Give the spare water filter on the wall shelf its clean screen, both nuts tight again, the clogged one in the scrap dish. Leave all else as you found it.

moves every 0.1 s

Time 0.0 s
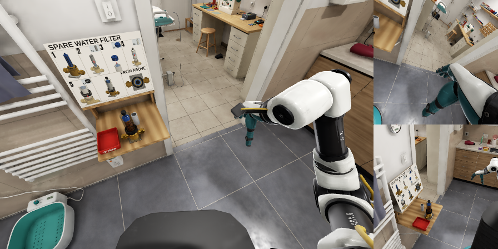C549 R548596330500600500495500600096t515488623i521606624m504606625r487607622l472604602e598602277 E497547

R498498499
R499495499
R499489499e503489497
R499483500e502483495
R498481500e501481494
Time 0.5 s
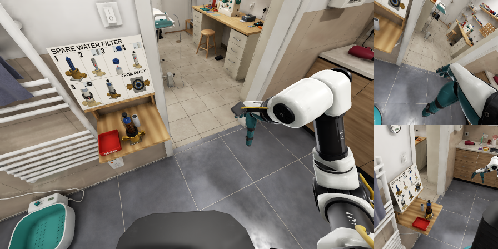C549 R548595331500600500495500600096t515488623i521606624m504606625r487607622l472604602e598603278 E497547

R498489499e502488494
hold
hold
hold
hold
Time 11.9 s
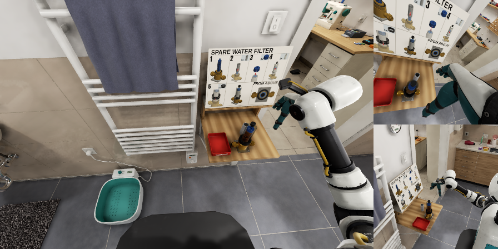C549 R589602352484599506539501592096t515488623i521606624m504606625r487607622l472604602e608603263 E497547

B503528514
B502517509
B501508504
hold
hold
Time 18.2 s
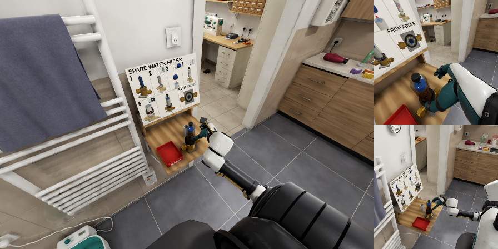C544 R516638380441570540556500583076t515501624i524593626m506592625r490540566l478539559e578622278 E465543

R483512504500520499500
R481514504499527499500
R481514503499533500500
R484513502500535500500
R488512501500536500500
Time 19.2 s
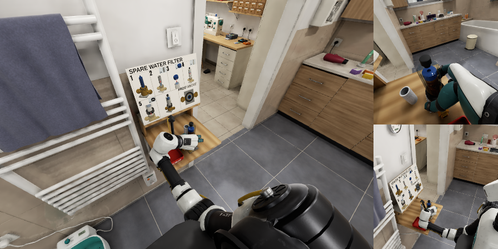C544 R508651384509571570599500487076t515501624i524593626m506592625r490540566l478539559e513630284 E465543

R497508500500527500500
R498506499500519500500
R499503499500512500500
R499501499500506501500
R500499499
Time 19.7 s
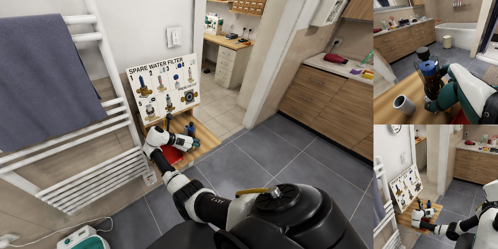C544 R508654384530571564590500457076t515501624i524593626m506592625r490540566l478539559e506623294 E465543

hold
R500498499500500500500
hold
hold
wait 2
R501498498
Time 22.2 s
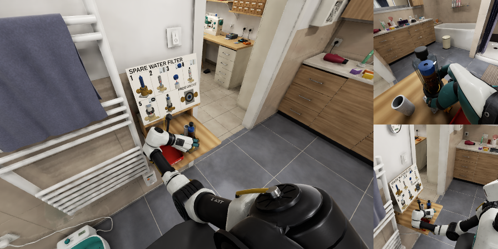C544 R508655383531571564590499457053t515513624i524580626m506581625r490540564l479539558e506623294 E465543

R500498498500499500500t503539489i498479496m500479494r500500497
R501498497500495500500r500500497l501500498
R502498497500487500500r500500497l500500498
R503499497500474501500t502539489r500500497l500500498
R505498498500461501500
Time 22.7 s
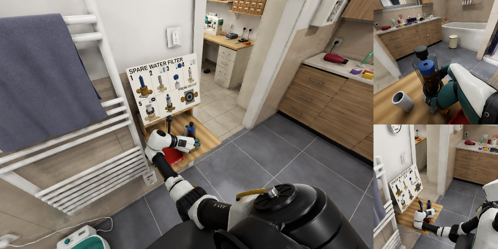C544 R508655383523571566595499467052t518513625i523579625m506579625r490540561l479539555e510627287 E465543

R507498499501451501500m500481495r500501497l500501498
R508498500501445500500
R507498501501444500500
R506498502501446500500t500541488r500501499l500501498
R505498502501449500500
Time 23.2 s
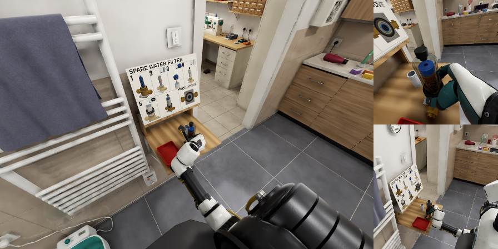C544 R509655384460571558582500557052t516512625i524579625m507579625r490541557l478540552e542636271 E465543

R504498502501454500500
R503498503500459500500r499501499l500501499
R503498502500463500500
R502498502500467500500
R502498502500470500500
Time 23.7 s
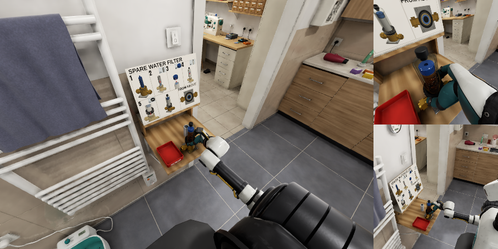C544 R508655384432571519526499597052t515513624i524580625m507580625r490542556l478542550e574624279 E465543

R502498502499473500500
R501498502499475500500t501539489m499479495r500501500
R501499502500475500500
R501499503500475500500
R501499503500475500500
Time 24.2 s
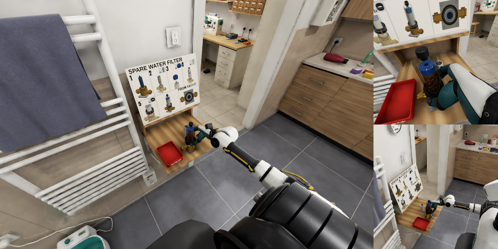C544 R508655384431571488482500598052t515514624i524580625m506581625r490543556l478542550e583612294 E465543

R501499503499472500500
R500499504499468499500
R499498504500466500500
R499498503500468500500
R499498503500470500500t501535491i498481496m500481495
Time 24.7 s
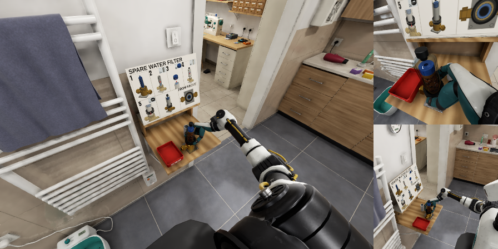C544 R508655385446571455435500576052t515513624i524580625m506581625r490543556l478542550e569609311 E465543

R499498502500477500500t500516498i499492499m500491499
R499498500500485500500t499500500i500501500m500501500
Rt499498500i500503500m500503500
Rt499496500i500505500m500505500
R501497498499499500500t499489499i500511500m500511500r500498502l500499501
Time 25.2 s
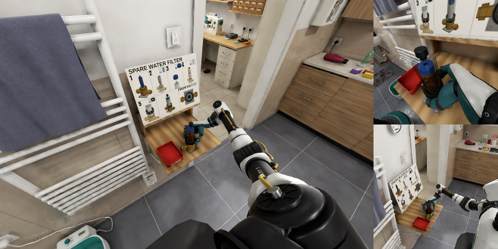C544 R508655385458571444420499560058t516510625i524583625m507584625r490543556l478542550e556605321 E465543

Rt499491500i500510500r500499504l501498505
Rt500496500i500504500m500504500r500497505l500498504
R499498498t500501500i500498500m500498500r500499506l501499506
Rt500503500
Rr500501503l501499504
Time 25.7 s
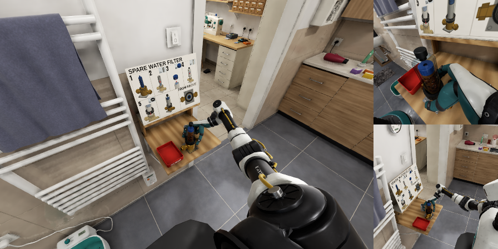C544 R508655385458570443419500559071t515504624i524590626m507590626r490540563l478540557e555605321 E465543

R501498499501505500500r500500502l500500502
R501499498501513499500r500500502
R502499497500522499500l500500501
R502498495500528500500
R503498494500532501500
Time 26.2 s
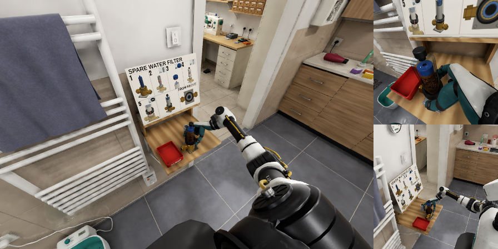C544 R509655385446571456437501578069t515505624i524589626m507589626r490540566l478539559e569609310 E465543

R501498494500533501500
R500499494500532500500
R499498495500530500500
R499498495500527501500
R498498496501525501500
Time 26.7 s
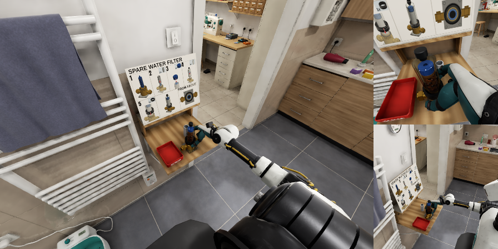C544 R509654384431571489485500599069t515505624i524589626m507589626r490540566l478539560e583613293 E465543

R499499496501525500500
R499500496500526500500
R498500496500527500500
R498500497500530500500
R497500497500532500500
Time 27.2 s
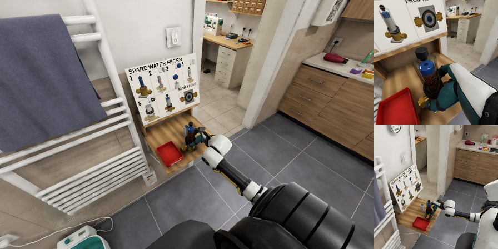C544 R509654383433571521529500596069t515505624i524589626m507589626r490540566l478539560e573625279 E465543

R497500496500537500500
R496501496500541500500
R495501497499546500500
R493501497499550499500
R492501497499555499500t500505500i500496500m500495500
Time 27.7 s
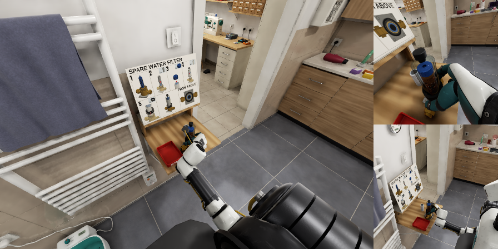C544 R509654383462571560585500553069t515505624i524589626m507589626r490540566l478539560e539636270 E465543

R490501498499557499500
R490499499499555500500t500505500i500496500m500495500
R491498500499551500500t500504500i500495500m500495500
R493498500499542499500t500504500i500495500m500495500
R495497500499528499500t500504500i500495500m500495500
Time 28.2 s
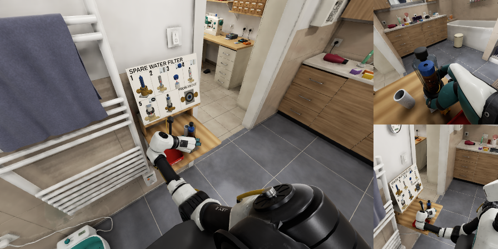C544 R508655383522570567595500469057t515510624i524582626m507582626r490540566l478539560e509627289 E465543

R497497498499514500500t500499500i500495500m500499500
R499498498499505500500t500503500i499498500m499497499
R499498498500498500500t501509499i499496499m499494498r500500498l501500498
R500498498500488500500t501516498i499494499m499492498r500500497
R502498497500476500500l501500497
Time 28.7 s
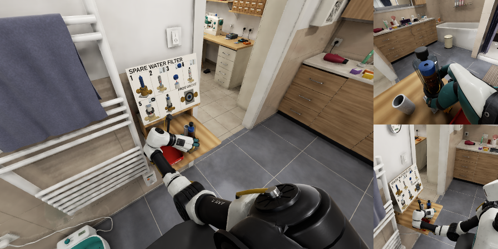C544 R508655383526571566593500463054t515512624i524581625m506581625r490540564l479539558e507625292 E465543

R504498497499463500500t500515499i499492500m500491499r500500497l501500497
R506498497500453500500r500500497
R508498499500447500500l500500498
R508498500501444500500r500500497l500500498
R506498501501446500500
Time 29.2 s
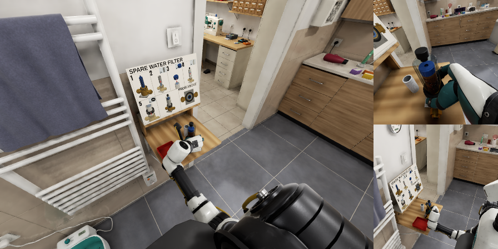C544 R509655384473571565592501538053t516511625i524579626m506580625r490540560l479539555e532636272 E465543

R505498502501449500500t499516498r500501497l500501498
R504498502500454500500
R503498502500459500500
R502498502500462500500i500494499r500501498l500501498
R502498502500466500500
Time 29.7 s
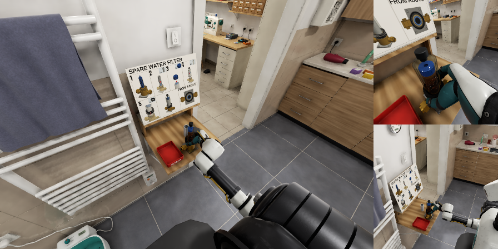C544 R508655384437571532546500589053t516512625i524580626m506580626r490541558l479540553e568628277 E465543

R502498502500470500500
R501498502500472500500t498515498i499493499r499502499l500501500
R501498502500473500500
R501498502500474499500
R501498502500475499500
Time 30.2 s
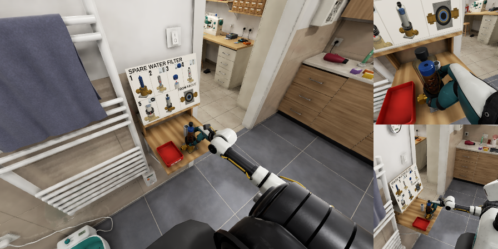C544 R508655384429571495493500600053t515512625i524580625m506581626r490543556l478542551e582615290 E465543

R501498503500474499500
R501499503500472500500
R500498504500468500500
R499498504500466500500
R499498504500467500500
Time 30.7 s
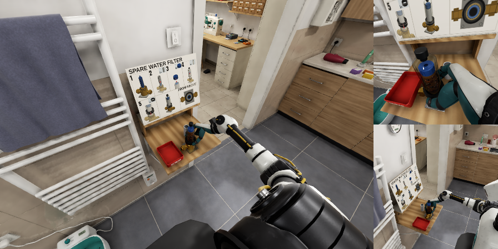C544 R508655385441571462446500584053t516512625i524580625m506581626r490543556l478542551e574610307 E465543

R499497503501468500500m500492498
R499497502501474500500t499507500i500497500m500496500
R499497501500484500500t499500500i500501500m500501500
R501497500500497499500t500498500i500503500m500503500
R502497498500508499500t499496500i500505500m500505500
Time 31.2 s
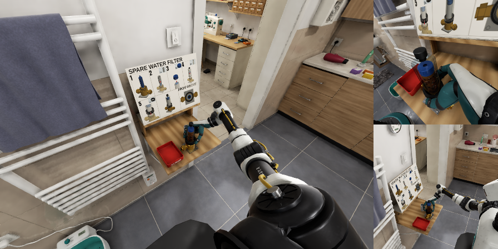C544 R508655385456571444421500562057t516510625i524581625m507582626r490543556l478542551e557606320 E465543

R504498497501519499500t499494500i500507500m500508500r500498502l500499502
R503498495501527500500m500506500r500499504
R502498494500532500500t499497500r500498507l501498505
R501498494500533501500l501499503
R500499494500532501500r500500504
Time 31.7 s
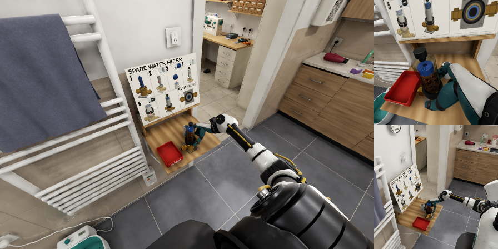C544 R509655385438572469456501590070t515504625i524588625m507589626r490541562l478540555e578609303 E465543

R499498494500530501500r500500502l501499503
R499498495500527501500r500500502
R498498496500525501500r500500502
R499499496500525500500r500500502l500500502
R498499497500526500500r500499501
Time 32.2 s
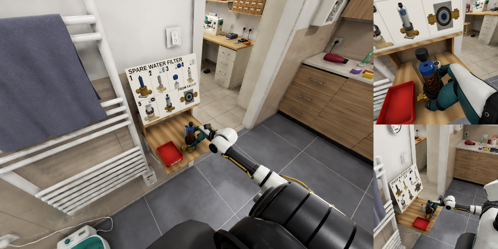C544 R509654384429571500500500600070t515504625i524588625m507589626r490541565l479539559e582616288 E465543

R498500497500527500500
R498500496500530500500
R498500496500532500500
R497500496500536499500
R496501497500541499500
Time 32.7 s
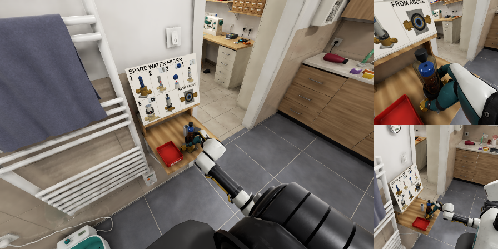C544 R508654383439571535550500587070t515504625i524588625m507589626r490540566l479539560e564630274 E465543

R495502497499546499500
R494502497499550500500
R492501497499554500500t500503500i499495500m500495500
R491501497499557500500
R490500499499555499500i500495500m500495500
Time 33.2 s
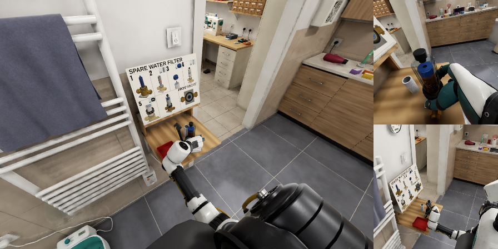C544 R509654383486571569598501519064t515506625i524585625m507586626r490540566l479539560e525635275 E465543

R491499500499551499500t500503500i500495500m500495500
R492498500499543499500i500495500m500495500
R495497499499529499500t500503500i500495500m500495500
R497497498499515500500t500503500i500501500m500499500
R498497497499506500500t500503500i500501500
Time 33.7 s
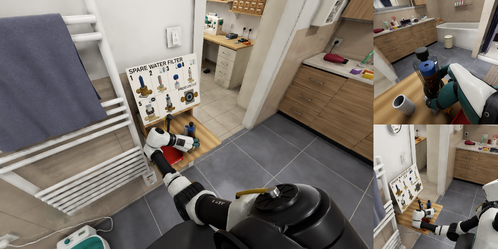C544 R508654383530570565591500459057t515510625i524581626m507582626r490540566l479539560e506624293 E465543

Rt500499500i500501500
Rt500503500i500496500m500496499
R499499499t500509499i499493499m499493498r500500497l500500498
Rt501514499i499491499m499491498l501500497
Rr500500497
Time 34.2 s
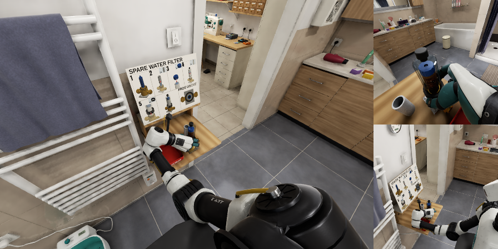C544 R508654383531571564590500457054t515511625i524580625m506581625r490540564l479539558e506623294 E465543

R500499498500493500500t501514498i499491499m500491498r500500497l501501497
R501499498500483501500r500500497
R503499498500470501500l500500498
R505499498500459501500t500513499m500491499r500501497l500500498
R506499499500450500500
